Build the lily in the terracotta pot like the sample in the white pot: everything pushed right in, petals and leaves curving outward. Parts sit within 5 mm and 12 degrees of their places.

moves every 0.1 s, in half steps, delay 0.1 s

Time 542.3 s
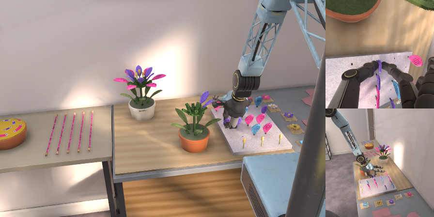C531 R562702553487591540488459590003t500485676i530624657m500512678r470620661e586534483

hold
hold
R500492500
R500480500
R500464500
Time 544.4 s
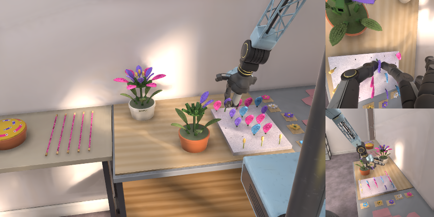C531 R561676553475592532496466594004t500485676i530620661m500512678r470617664e606518471

R494458499474510534500e581512499
R488438501460516546500e586516499
R478418499450520548500
R472414499446522544500
R460414496442526531500
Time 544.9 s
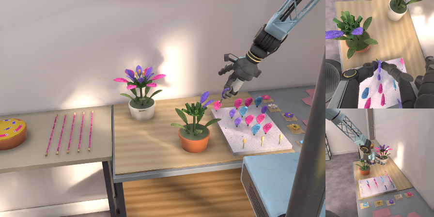C531 R558663552450586512514495599004t500485676i530620661m500512678r470617664e624520471

R455416493439528519500
R449422493440530502500
R445432491442530487500
R441442489450528475500
R444452488458528466500
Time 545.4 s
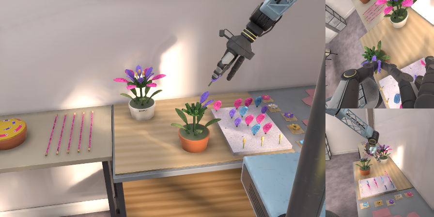C531 R546642549440579485537544581004t500485676i530620661m500512678r470617664e614519471

R446462489465528460500
R448470490472526455500
R448478490478526451500
R449484491483526449500
R450490489486526448500
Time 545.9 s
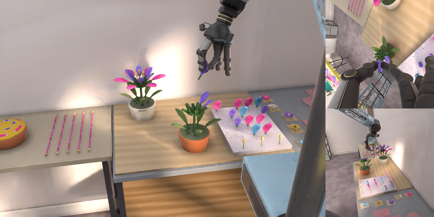C531 R533633546464589472572545553004t500485676i530620661m500512678r470617664e590517469

R452494490489526445500
R452500490495526443500
R450506489500526441500
R450512489503526440500
R451518487508528438500
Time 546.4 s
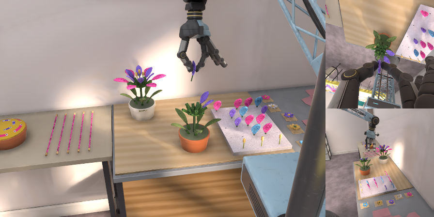C531 R522631543502595469595508529004t500485676i530620661m500512678r470617664e563523467

R449526486513530436500
R450532484519530432500
R452544485526530433500
R457556483533532436500
R467562481535528446500
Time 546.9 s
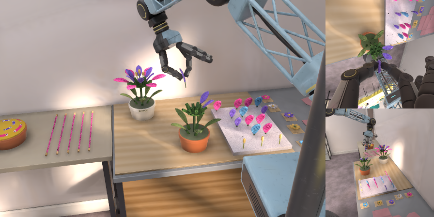C531 R510638540545585474588453500004t500485676i530620661m500512678r470617664e533541463

R481564483529522458500
R495560487520514474500
R506548492512506488500
R510530493e496506500
hold
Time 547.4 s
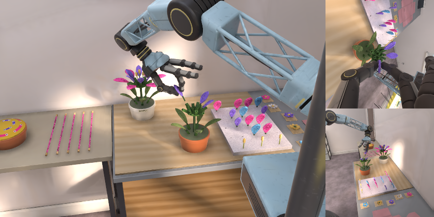C531 R507653536567572481567431472004t500485676i530620661m500512678r470617664e517558459

hold
R500500500
hold
hold
hold
hold
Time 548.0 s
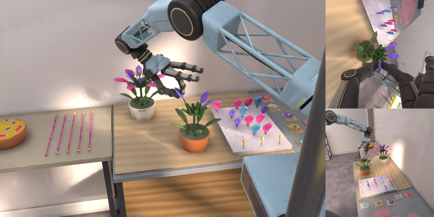C531 R507655536567572482567431472004t500485676i530620661m500512678r470617664e517558459

hold
R503504499
R503506497
R505508498
R505508498
R505508498
R503508497
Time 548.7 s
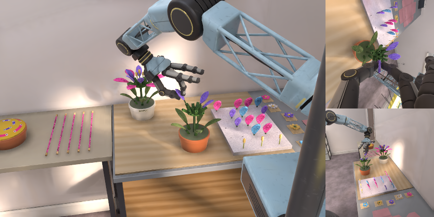C531 R508656536567572482567431472004t500485676i530620661m500512678r470617664e517558459

R505508498
R505508498
R504506500
hold
hold
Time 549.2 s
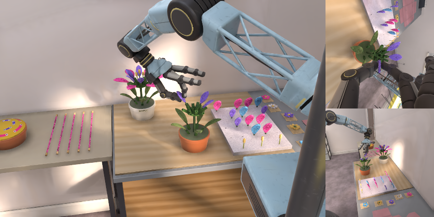C531 R509659535567572481567431472004t500485676i530620661m500512678r470617664e517558459

hold
hold
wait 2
R503506497
R506512496
R508514497
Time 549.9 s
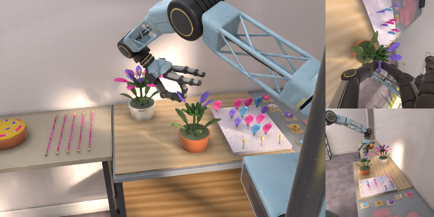C531 R509659535567572482567431472004t500485676i530620661m500512678r470617664e517558459

R507510499
hold
hold
R501500498
hold
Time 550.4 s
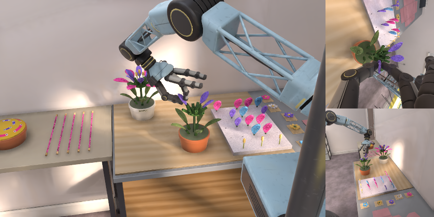C531 R510661535567572481567431472003t500485676i530620661m500512678r470617664e517559459

Rr500504497
Rm500499500r500502499
Rt500499500m500501500r500501500
Rr500499501
Rt500498500m500501500
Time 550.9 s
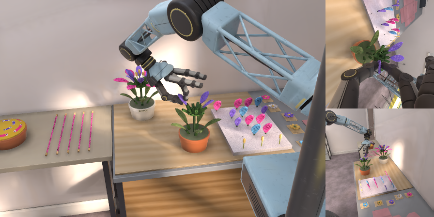C531 R510661534567572482567431472004t500485676i530620661m500512678r470618663e517558459

Rt500498500m500502500
Rt500496500m500504500
Rt500495500i500502498m500506500r500503497
Rt500496500i500504497r500505495
Ri500504497r500506495
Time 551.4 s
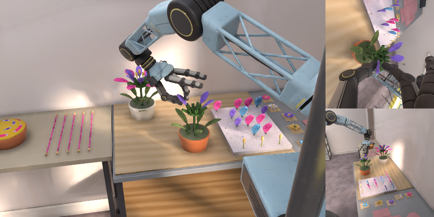C531 R510661534567572481567431472013t500480676i530620660m500517678r470618663e517558459

Rr500505495
Ri500501499r500503497
hold
R497496501
R492492503r500503497
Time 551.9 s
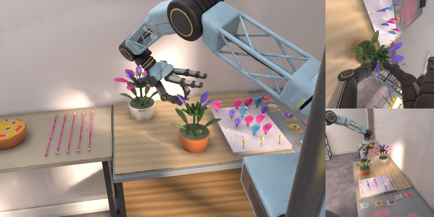C531 R510661534567572482567431472016t500479676i530624657m500519678r470620661e517558459

R485486504r500503497
R478480506r500503497
R474476508r500503497
R477478507r500503497
R484486506
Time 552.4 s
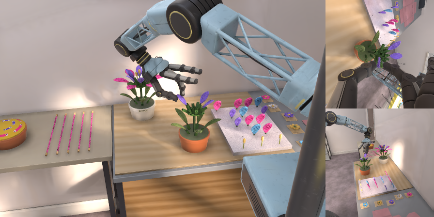C531 R506657536567572482567431472017t500479676i530624657m500519678r470617664e516560459

R490492502r500505496
R497496501r500506495
hold
Rr500505496
Rr500505496
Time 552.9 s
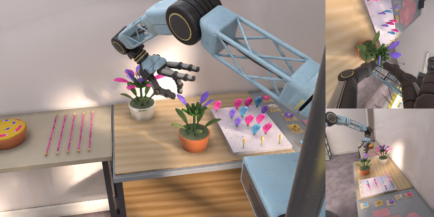C531 R503655536567572482567431472017t500479676i530624657m500519678r470619662e516561460

R500498500r500505496
R494484504496494505500r500503497
R490466507493484510500
R505450509487468518500r500502498e519432478
R525440507482452525500e532398466
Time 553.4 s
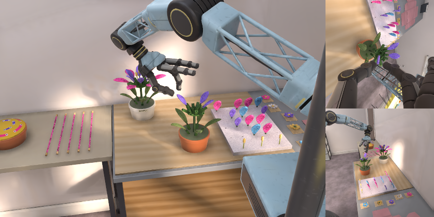C531 R502651538565575484572433480017t500479676i530624657m500519678r470624658e517559459

R548440506480442526500e538384449
R566446505482440527500e536386437
R578460506483438523500e543394438
R586470508487438520500
R595486507488438517500
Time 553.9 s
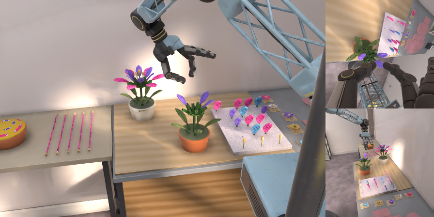C531 R517638540551586501581452533017t500479676i530624657m500519678r470625657e526531447

R598498506491436516500
R599516504492436512500
R596530505495436511500
R593546506497438507500
R591558507500440504500
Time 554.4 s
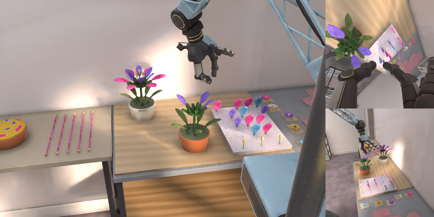C531 R542642542534592519553464577017t500479676i530624657m500519678r470625657e548511442

R584572507503442503500
R579582509504446502500
R573594508504448500500
R566602509504452500500
R556608512505456498500
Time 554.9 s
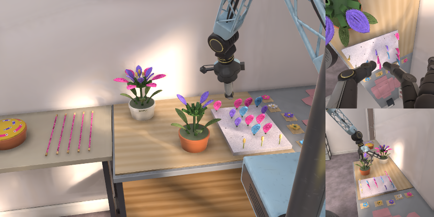C531 R562663545520592535510463592017t500479676i530624657m500519678r470625657e560509448

R548610515508460497500
R535602515505470498500
R524586515504484500500
R518562514503494499500
R509540510
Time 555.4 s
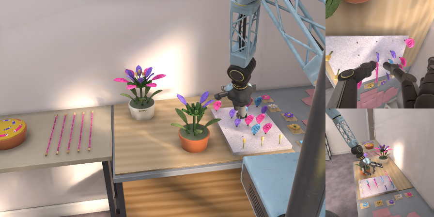C531 R572688549511590542484459590017t500479676i530624657m500519678r470625657e554524462

R501520507
R503506503
hold
hold
hold
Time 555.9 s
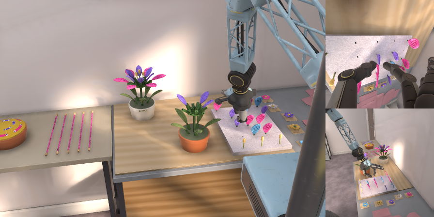C531 R572692550511590543484459590017t500479676i530624657m500519678r470625657e550529465

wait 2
R503508503
R504518506
R504530511
R505534513
R505534513
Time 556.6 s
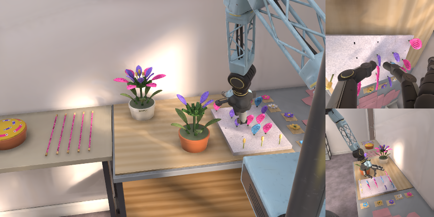C531 R573695551511590543484459590017t500479676i530624657m500519678r470625657e549532468

R505532513
R501524512
R501516507
R501506503
hold
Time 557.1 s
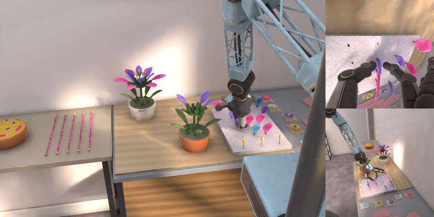C531 R574702554511590543484459590017t500479676i530624657m500519678r470625657e548539472

hold
Rt500502500m500497500
Rt500505500m500494500
hold
Rt500505500m500494500
Rt500505500m500494500
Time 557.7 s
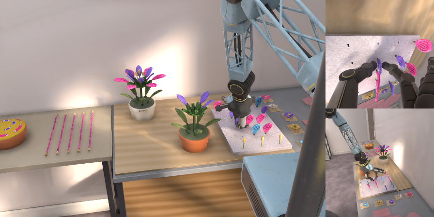C531 R574703554511590543484459590009t500482676i530624657m500514678r470625657e548539472

Rt500505500m500494500
Rt500505500m500499499
Rt500500499i500499501m500497498r500499501
Rt500500499i500498502r500498502
Ri500497503r500497503
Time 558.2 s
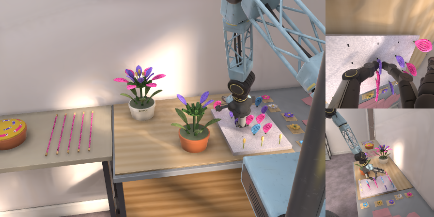C531 R574703554511590543484459590003t500486676i530624657m500512679r470625657e548539472

Rr500497503
Ri500498502r500499501
hold
R500498500i500500499
R500492500
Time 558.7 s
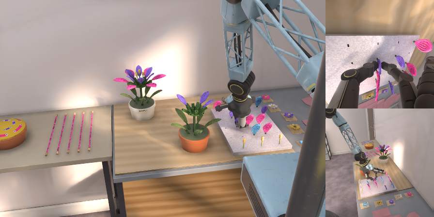C531 R574703554511590543484459590003t500485676i530622660m500512678r470622660e548539472

R500480500i500501499
R500464500i500500501
R500450500
R500440500
R502436501i500500499
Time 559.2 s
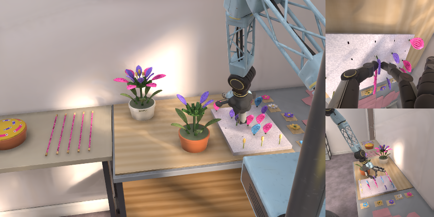C531 R574696555511590543484459590003t500485676i530622660m500511678r470622660e551534470

R502444501
R500460500
R500480500
hold
hold
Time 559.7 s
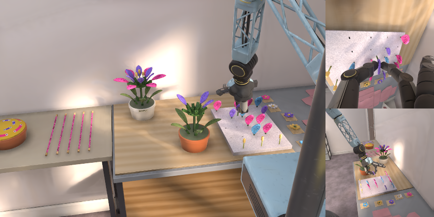C531 R574684554511590543484459590003t500485676i530617664m500511678r470622660e559523465

hold
R499484497506498507500
R498470495511496514500
R498462490520494524500
R496464489527492532500e520476485
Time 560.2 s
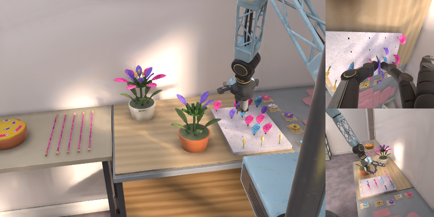C531 R574681554507588546485455588003t500485676i530617664m500511678r470622660e560521463

R495462487532490536500e539478495
R492458483537490536500e552480506
R487456479539492535500e565488516
R481454474543494530500e565496522
R474452469545496527500e554506526
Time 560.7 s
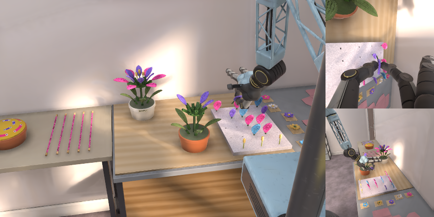C531 R571670551479569569496429570003t500485676i530617664m500511678r470622659e569516462

R466450463548498521500e537516530
R453446453548506510500e489524519
R443446442548512500500
R435452439539516487500
R438466442525522478500
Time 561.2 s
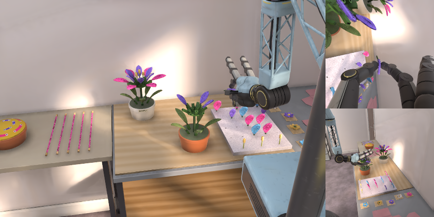C531 R561655540473533591507407536003t500485676i530617664m500511678r470622659e571518465

R443472446518524475500
R441478445509524471500
R438484448500526470500
R438486448493526471500
R435492445482524472500
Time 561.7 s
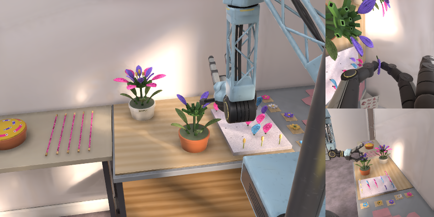C531 R546648526498524597490403524003t500485676i530617664m500511678r470622659e549516451

R435496445469522475500
R435502449457516488500
R441508461445508502500
R450516474443500514500
R463520490451494522500
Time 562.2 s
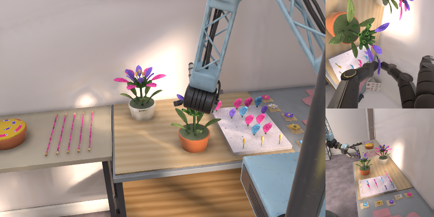C531 R532648514517545588481414547003t500485676i530616664m500511678r470622659e549505432

R475528502465494520500
R487530510482496512500
R494524508
R496512505
R497502501499500502500
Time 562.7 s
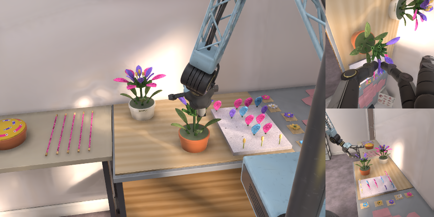C531 R525655513508571570488431571003t500485676i530616664m500511678r470622659e557501433

R500500500
hold
hold
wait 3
R501504503
R500506504
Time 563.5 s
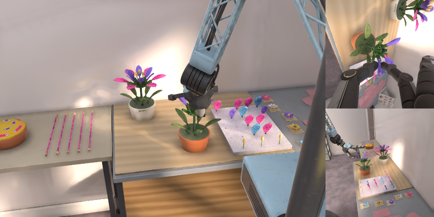C531 R525655513507571570489431571003t500485676i530616664m500511678r470622659e557502434

R500508504
R501506503
R501508503
R500508504
R499510506
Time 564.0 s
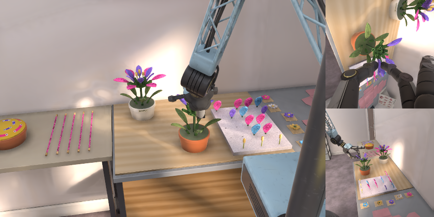C531 R525657514507571570489431571003t500485676i530616664m500511678r470622659e556503435

R500510504
R501506503
hold
hold
hold
hold
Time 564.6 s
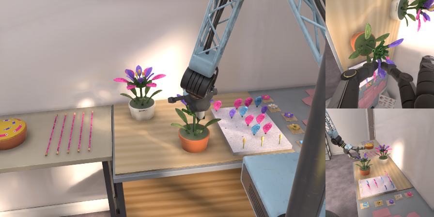C531 R525659515507571570488431571003t500485676i530616664m500511678r470622659e555504437

hold
hold
R498506504
R499512506
R499516508
R499512506
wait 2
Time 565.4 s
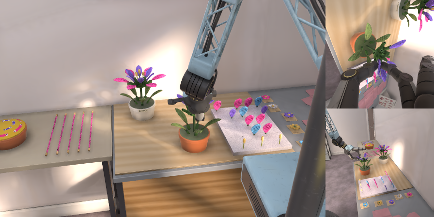C531 R524661516507571570489431571003t500485676i530616664m500511678r470622659e554506439

hold
Ri500503498m500499500
Rt500501500i500501500m500499500
Rt500499500m500501500
hold
Rt500498500m500502500
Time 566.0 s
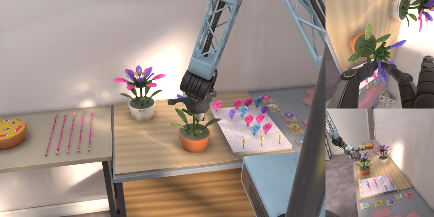C531 R524662516507571570489431571003t500485676i530617664m500511678r470622659e554506439

Rt500498500
Rt500495500m500505500
Ri500505496m500506500r500501499
Ri500506494r500502498
Ri500506495
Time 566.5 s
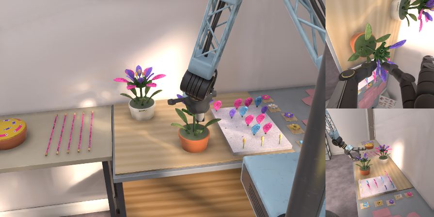C531 R524662516507571570489431571012t500480676i530617664m500515678r470622659e554506439

Ri500505496m500502500r500503497
hold
R501498498i500504496r500504496
R501496494
R499490488i500504497
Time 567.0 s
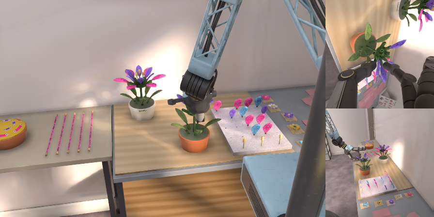C531 R524662516507571570489431571017t500479676i530622660m500519678r470622660e554506439

R500482480i500505496
R498478475i500504496r500503497
R499478473i500501499
R498482479i500501499
R499488487
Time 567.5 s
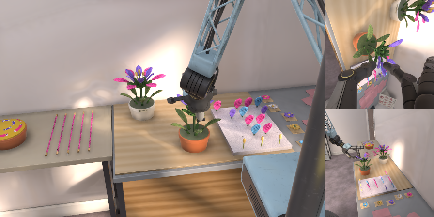C531 R524657511507571570489431571017t500479676i530623659m500519678r470621660e556503434

R499494493r500503497
Ri500502498
R500500500
Rr500503497
hold
R504490495501498503500r500503497
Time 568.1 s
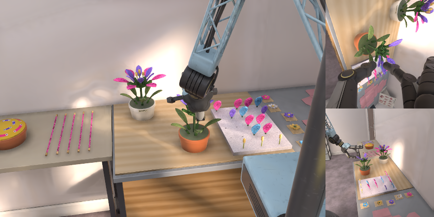C531 R524656509507571570489431571017t500479676i530623659m500519678r470619662e556501432

R510474487500494509500r500503497
R520464494502492516500r500503497
R534466513500492520500r500503497
R543472532499490522500
R547474538500490520500
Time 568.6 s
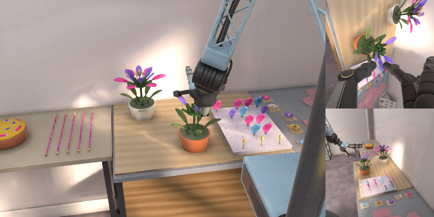C531 R527650509497570571492429570017t500479676i530623659m500519678r470616664e566496429

R548480541499492517500r500506495e557488505
R544490544497494512500r500506495
R542496547496494509500
R545496551496494509500r500505496
R550500555494494508500r500505496
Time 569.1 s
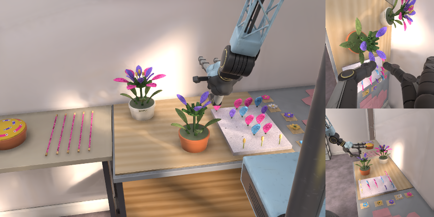C531 R537646519484570569496430571017t500479676i530623659m500519678r470618663e580493431

R553508558494494508500r500505496
R553514563493496506500r500504496e549514543
R557522569489496504500r500503497e536520547
R557530573488496501500e533528554
R562546578486496498500e540538568
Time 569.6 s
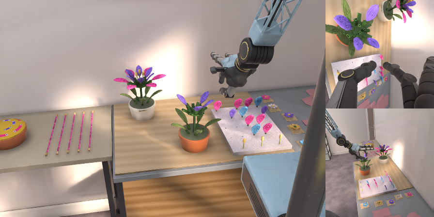C531 R552648536477574563496434575017t500479676i530623659m500519678r470623658e593496442

R565560581483498495500
R559572579482498492500
R551584573482498492500
R543594567481500489500
R536600562482500487500
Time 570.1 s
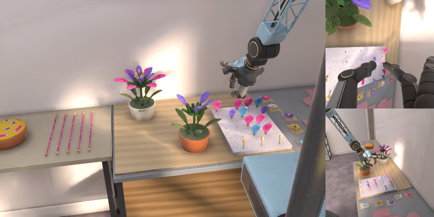C531 R566663554479583552492446584017t500479676i530623659m500519678r470624657e603510462

R522596549486500487500
R512586536491500491500
R505564524495502496500
R499542517
R499522508501500498500
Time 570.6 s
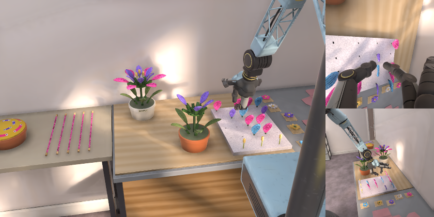C531 R574688568487591539488459590017t500479676i530623659m500519678r470624657e601529480

R499508502
hold
hold
hold
hold
